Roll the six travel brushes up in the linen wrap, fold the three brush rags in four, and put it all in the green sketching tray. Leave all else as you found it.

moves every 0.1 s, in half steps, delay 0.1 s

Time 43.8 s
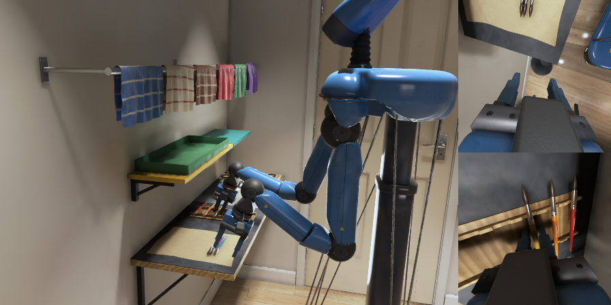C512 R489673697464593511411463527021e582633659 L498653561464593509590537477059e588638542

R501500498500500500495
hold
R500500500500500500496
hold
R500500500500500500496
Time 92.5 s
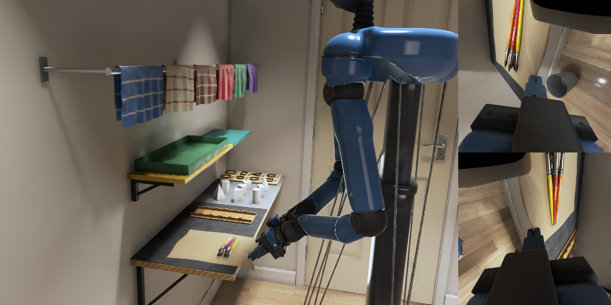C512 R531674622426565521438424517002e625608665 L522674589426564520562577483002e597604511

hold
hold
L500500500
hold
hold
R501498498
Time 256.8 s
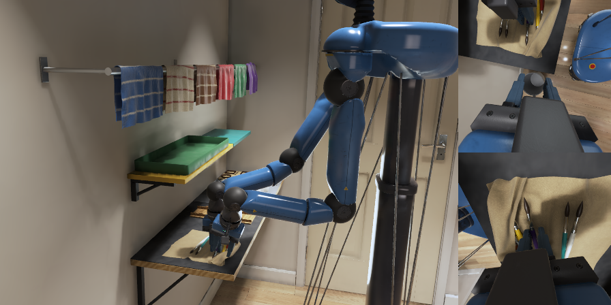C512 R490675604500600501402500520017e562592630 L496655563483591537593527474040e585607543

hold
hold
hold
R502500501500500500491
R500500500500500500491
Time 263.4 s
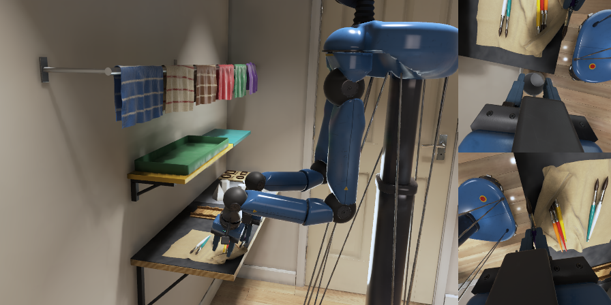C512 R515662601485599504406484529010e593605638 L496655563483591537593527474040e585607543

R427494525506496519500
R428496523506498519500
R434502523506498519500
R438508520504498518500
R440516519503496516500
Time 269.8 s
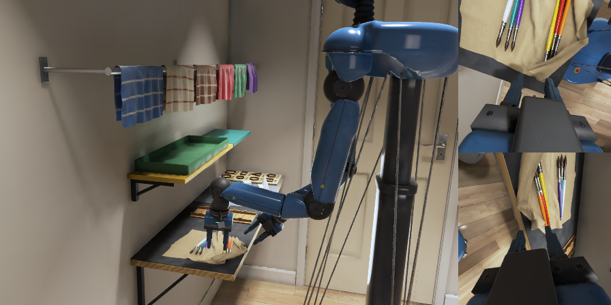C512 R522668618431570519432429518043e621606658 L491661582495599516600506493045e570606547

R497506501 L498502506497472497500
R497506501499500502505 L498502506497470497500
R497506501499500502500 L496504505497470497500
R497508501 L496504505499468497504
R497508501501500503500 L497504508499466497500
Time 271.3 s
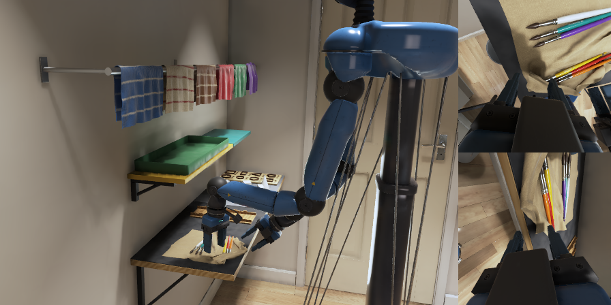C512 R520674620428566520436425518053e619606656 L489664587496600504565499576059e564605551

R499508502499500502504 L498504506499474497503
R497506501 L499504504499474497500
R497504501502500501505 L499502504497476497500
R499504502502500501500 L498502506499480497500
R499506502 L498502506499482497504
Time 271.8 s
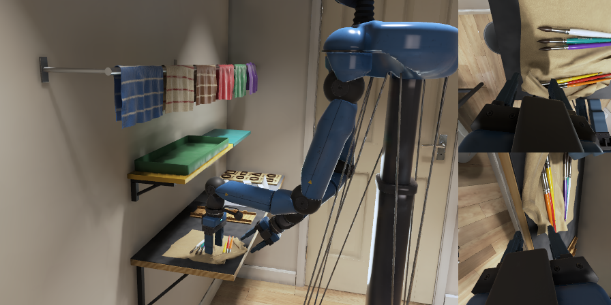C512 R520676620427565520437424517057e618606656 L488666589498600501544500590062e561604553

R497504501499500502500 L499502504499482497500
R498502499 L499502502499484497500
R500502500 L499502502500488500500
R500502500500500500503 L499500502500492500500
hold
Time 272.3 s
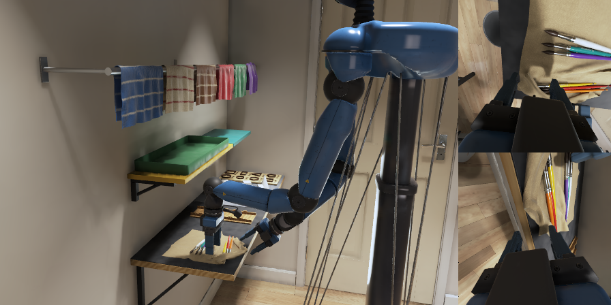C512 R519677620426564520438423517058e618606655 L488666590500600500529500596066e559604554

L499500502500498500500
hold
R500500500
hold
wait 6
R499506502 L501510496500500500496
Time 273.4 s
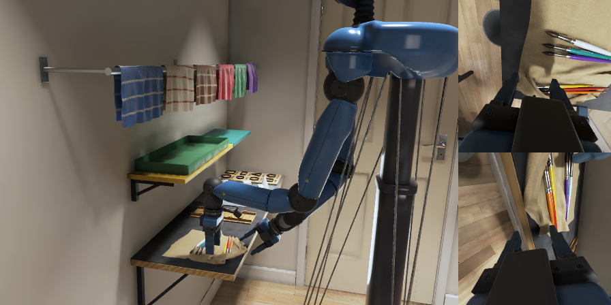C512 R519677620426564520438423517061e618606655 L488666590500600500527500596066e559603554

R499512504 L503520492500500500491
R501514504 L502526488
R501516504 L502528488500500500485
R501516503 L501524490
R499510502500500500494 L501518492500500500488
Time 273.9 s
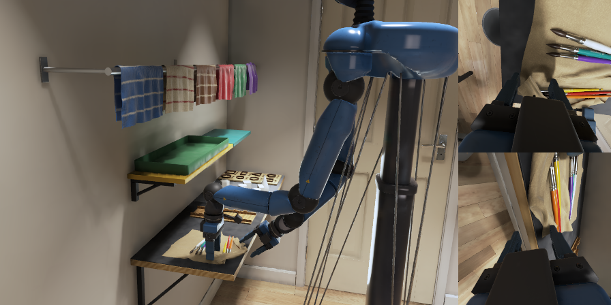C512 R519681621426564520438423517061e617606655 L488672588500600500527500596056e560604554

R504504501 L501510496
R506500500500502500489 L500502500500500500492
R511498498
R512496496500500500484 L500498500500500500492
R516502497
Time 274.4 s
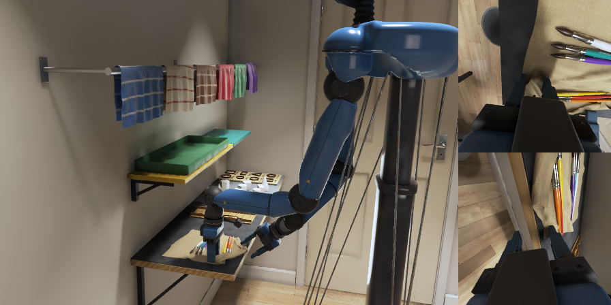C512 R520681621425563521439423518047e617606655 L488674587500600500527500596029e560604553

R515502499501500498494 L500500500500500500490
R513500498 L500500500500500500490
R511500500501500496490 L500500500500500500497
R504498499
R501500503499500496491 L500500500500500500493
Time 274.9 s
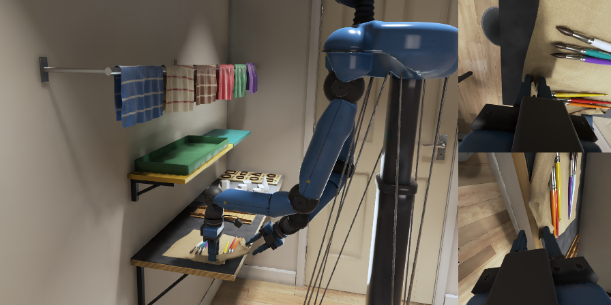C512 R523679620425563521440422517034e618606657 L488674587500600500527500596018e560604553

R499496502499500497500
R499498504501500498490 L500500500500500500491
R497494503
R497494503501500498492 L500500500500500500497
R495492502
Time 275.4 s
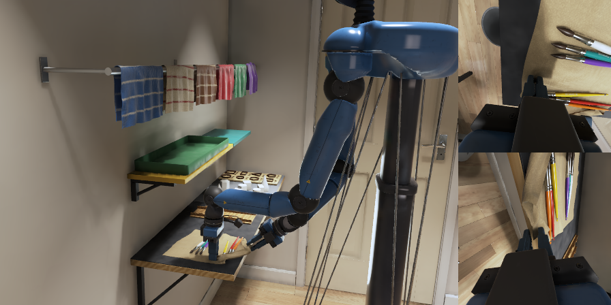C512 R523678620426563521439423517016e619606657 L488674587500600500527500596006e560604553

R495494502499500497495
R496492501
R497494501
L500500500500500500490
hold
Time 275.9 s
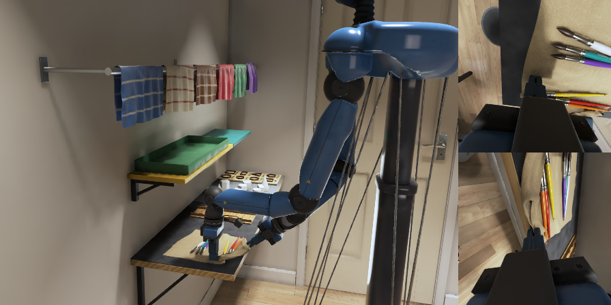C512 R522675621426564521438423518002e620606657 L488674587500600500527500596002e560604553

hold
hold
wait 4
R502498501 L503492499
R504496501501500498500 L504484495
R506494502499498496500 L506480494
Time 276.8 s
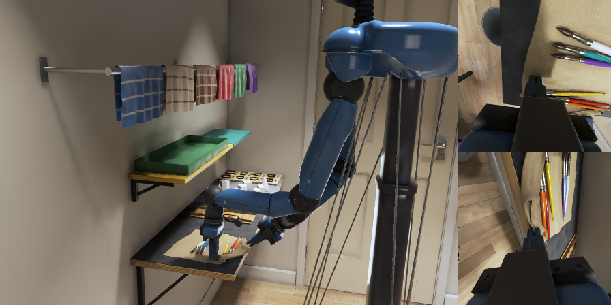C512 R522675621426564521438423518002e620606657 L488673587500600500527500596002e560604553

R508492503499498496500 L509476493
R508492503499500496500 L507474492
R509494503498500495500 L507476492
R509494503498500495500 L509480493
R509492503500500494500 L512482491
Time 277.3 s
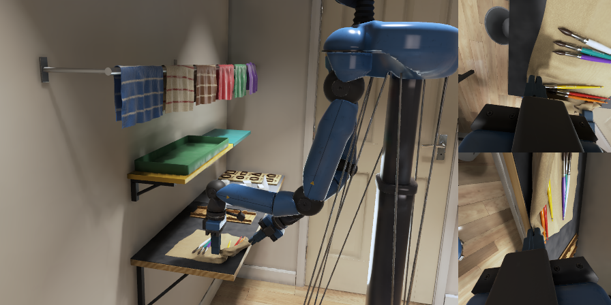C512 R524673622429568519435427518002e622605659 L491667584500600500527500596002e563605552

R509492503500500494500 L515484488
R511494504498500493500 L517486487
R513494507498500493500 L522490485
R514494507498500493500 L525490483
R514496507498500493500 L525490483
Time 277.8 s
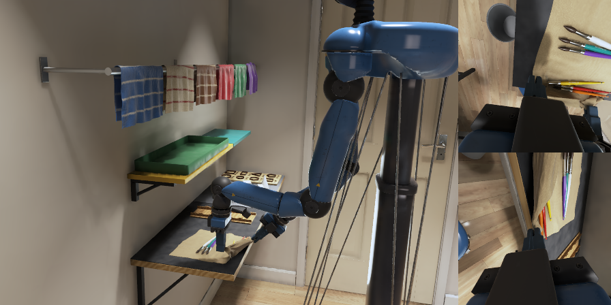C512 R527671623434573519430431519002e624605660 L496663581500600500527500596002e568606549

R513496507498500493500 L525492483
R511496506498500493500 L520494486
R509498505 L514494490
L508496494
hold
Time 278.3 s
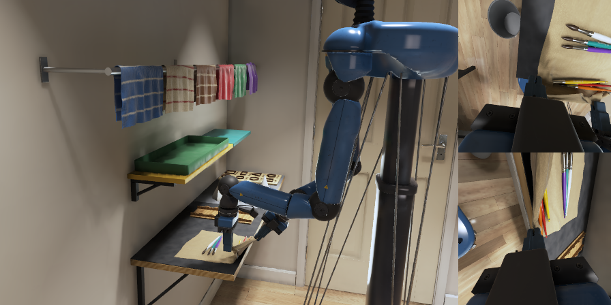C512 R530670624437576517426435520002e627604662 L501661578500600500526500596002e574607546

R501500503
R501500503501502498500
hold
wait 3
L498500499
hold
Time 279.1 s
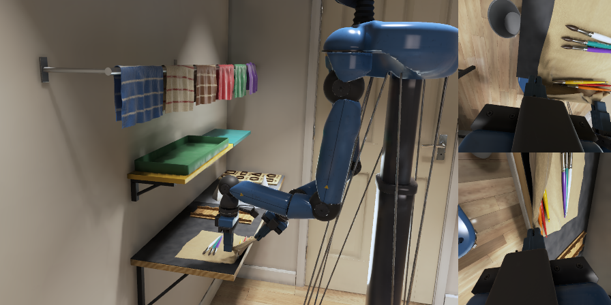C512 R530670624438577517426436520002e627604662 L501661578500600500526500596002e575607546

hold
R499496504
R496492505501500498500
R494488504
R492486504501500498500
R490484503499500497500
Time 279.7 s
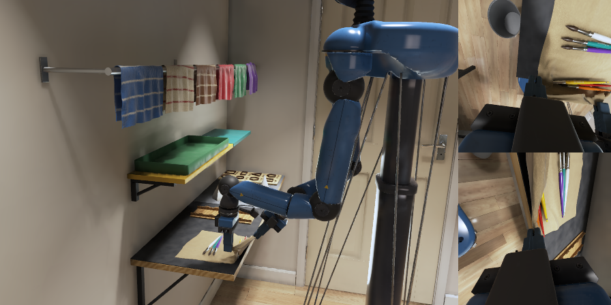C512 R529668625439577517426436520002e627604661 L501661578500600500526500596002e575607546

R490484503
R490484503501502498500
R488486504501502496500
R488490504
R488492504501500498500
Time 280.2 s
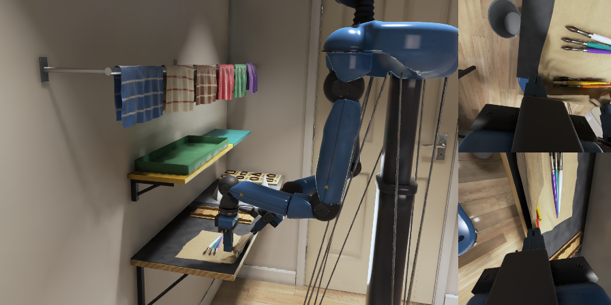C512 R525664625441579517424438521002e626605659 L501661577500600500527500596002e575607546

R485492505499500497500
R485492505
R485492505
R485494505501500498500
R485494505
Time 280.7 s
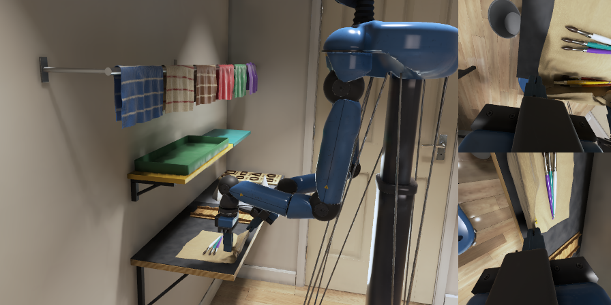C512 R522662627442580516423440521002e625605657 L501661578500600500527500596002e574607546

R487496506499500497500
R490496503
R493496502
hold
hold
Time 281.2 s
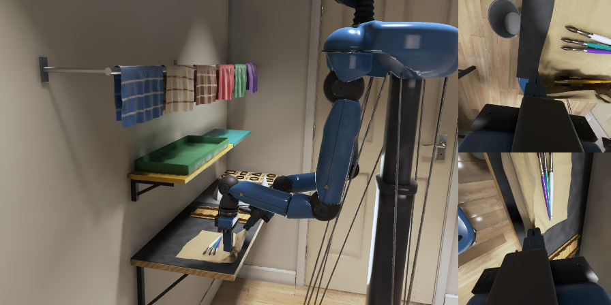C512 R519661627443581515422441521002e623606655 L501661578500600500527500596002e574607546

R499500502
hold
hold
hold
hold
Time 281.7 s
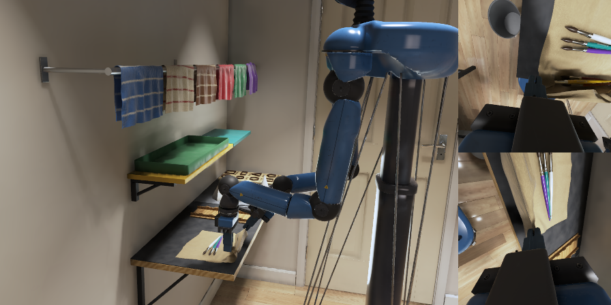C512 R518661628443581516422441521002e623606655 L501661578500600500527500596002e574607546

hold
hold
hold
R504502499 L506500496499500502500
R508504496 L508502494501500504500
R510504495 L513502494502502507500
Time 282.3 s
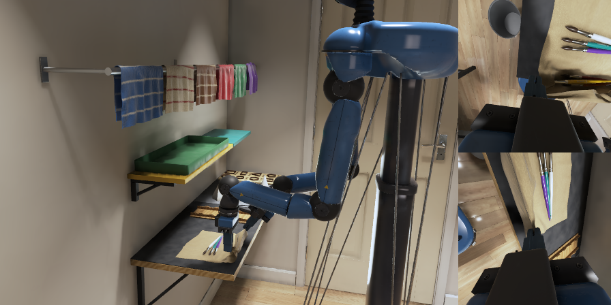C512 R519662627443581515422441521002e623606655 L501661577499600500526500596002e575607546

R512506496 L515504493503502510500
R513508494500502500500 L516504491503500510500
R513508494 L516504491503500510500
R510508495 L516506491502500511500
R510508495 L515506493501500509500
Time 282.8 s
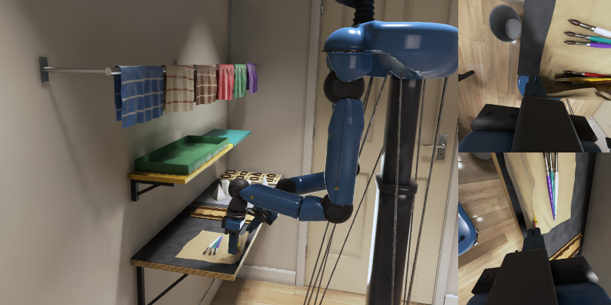C512 R522664626443581516422441522002e624605656 L505662575491600503527500596002e584607542

R510510495 L513506492501502509500
R510514497 L513510492503502510500
R510516497 L513514492503500510500
R510516497 L513516492501500509500
R508518496 L513518492501500509500
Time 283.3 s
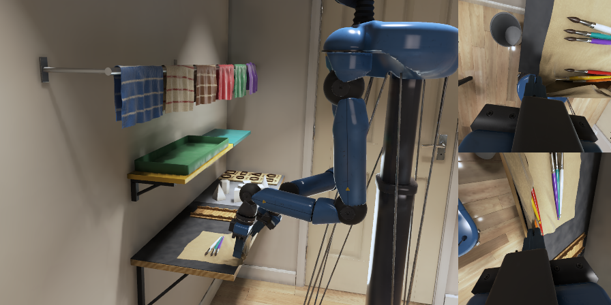C512 R524667624443581516422441522002e624605657 L509665573482598505527500596002e593606538

R507516498 L513516494502500507500
R505512498 L510514495502500505500
R504512499 L508512494501500504500
hold
R502500501
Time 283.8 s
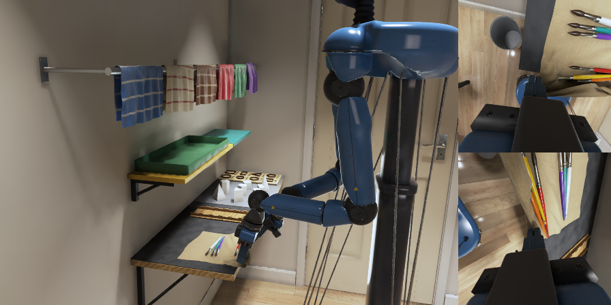C512 R526671624443581516422441522002e624605658 L512669572476597507527500596003e599605535

hold
L501500498500502500500
hold
hold
R499500502501500498528
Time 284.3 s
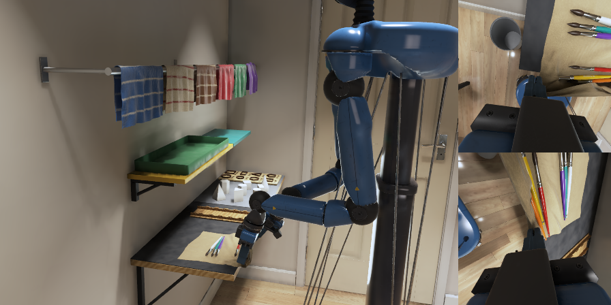C512 R526671623443581516422441522002e624605658 L512669572475597507527500596003e600605535

hold
hold
hold
hold
L500500500
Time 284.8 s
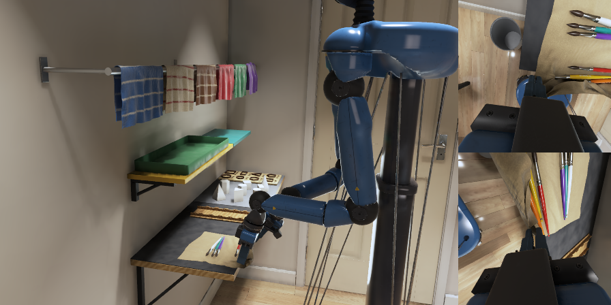C512 R526671624444581516422442522016e624605658 L512669572475597507527500596002e600605535

hold
hold
hold
hold
R505494498
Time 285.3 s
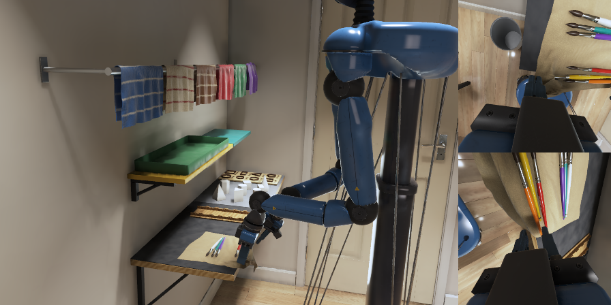C512 R526671624444581516422442522030e624605658 L512669572475597507527500596002e599605535

R512486496
R517482495
R517482495
R512480496
R507480498
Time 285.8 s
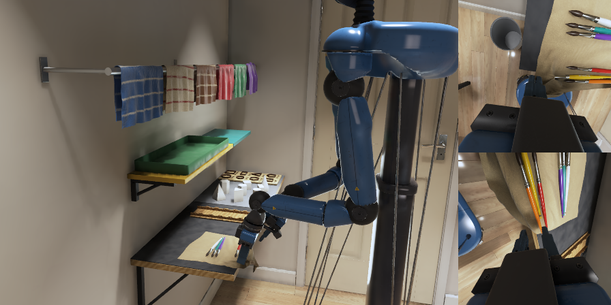C512 R529668623444581516422442522030e625605660 L512669572475597507527500596002e599605535

R501482498499500496500
R493480495497500490497
R485480495495502483500
R479482493493502478500
R476484489492500474500
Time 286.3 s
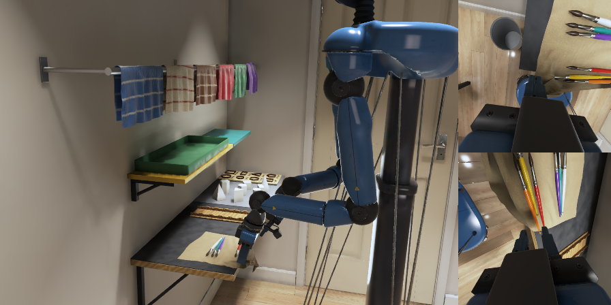C512 R529662622450585514418448523030e624605658 L512669572475597507527500596002e599605535

R472484488493500472500
R470488489493500472500
R470494489492498474496
R466502488494496476500
R462508487495496479500
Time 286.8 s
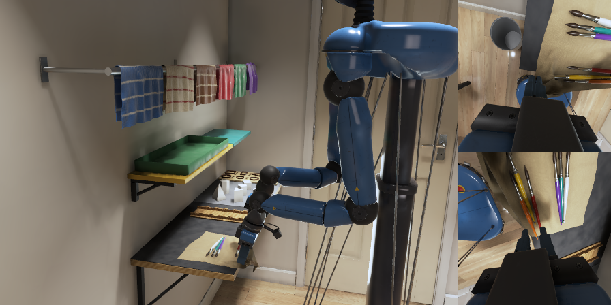C512 R521659619473596507408472526023e609607648 L512669572475597507527500596002e599605535

R458514487495496479500
R456516486494494481500
R460514488496496486500
R470512489498498489500
R485506495498498493500
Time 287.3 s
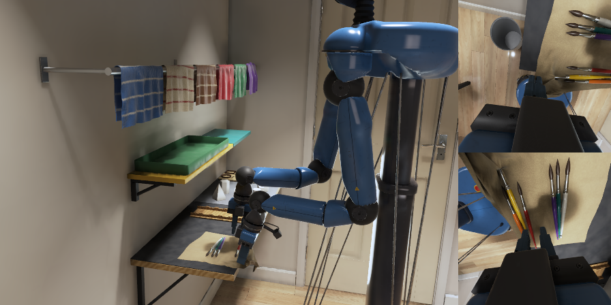C512 R510663615491600502403491523023e590605641 L512669572475597507527500596002e599605535

hold
R502500501
hold
hold
hold
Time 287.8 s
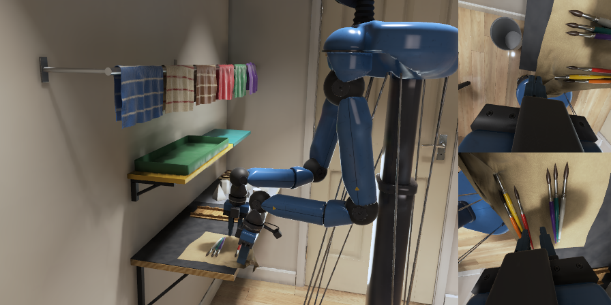C512 R508664614494600501403494522023e586604640 L513669572475597507527500596002e599605535

hold
hold
hold
R497500501499500502491
R485500507503502510500
R467502514505504517485
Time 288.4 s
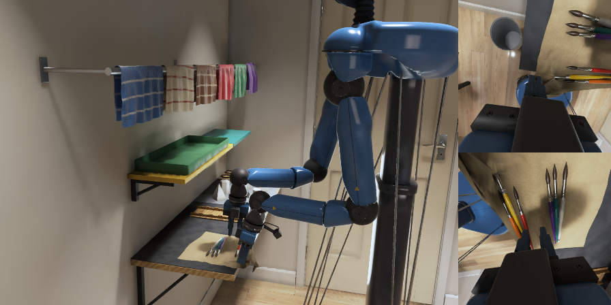C512 R507664615493600501403493522023e587604640 L512669572475597507527500596002e599605535

R455504520506504524500
R449502524507504528477
R449504524508504526500
R449506524506504524500
R448508520505502521500
